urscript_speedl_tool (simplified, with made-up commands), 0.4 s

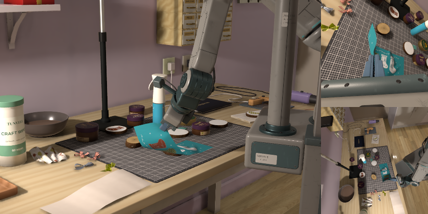R 16 392 1311, -36 69 63, 38 -51 77, 2. Camera 516, 0 25 97, 100 -1 0

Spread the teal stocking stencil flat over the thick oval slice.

speedl(in_tool([-0.032, -0.152, 0.040, -0.21, -0.20, -0.28]), a=5)
rq_move(245)
